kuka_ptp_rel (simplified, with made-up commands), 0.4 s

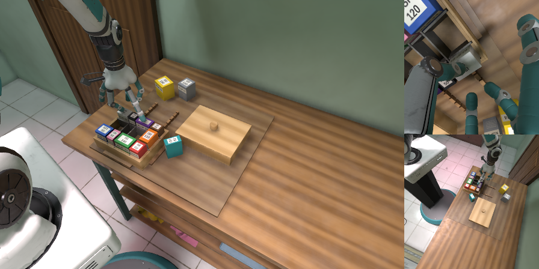R joints -40 39 106 0 35 30, 456 338 109, 1 0 -100, 98 19 1, 38, tips 0 -27 147, 90 -29 145, 16 22 147, -16 22 146, -100 -33 140. Torso joints 752. Base. Camera 149 -304 685, 48 46 -75, 68 -73 -1

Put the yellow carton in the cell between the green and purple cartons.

PTP_REL {A1 4.78, A2 9.75, A3 -19.14, A4 0.74, A5 9.31, A6 5.13}
GRIP(71.5)
SET_thumb({thumb_x 0.0, thumb_y -13.5, thumb_z 0.6})
SET_index({index_x 13.8, index_y -4.4, index_z -11.2})
SET_middle({middle_x 8.2, middle_y 11.6, middle_z -0.1})
SET_ring({ring_x -8.1, ring_y 11.7, ring_z -0.1})
SET_little({little_x -8.5, little_y -3.4, little_z -7.4})
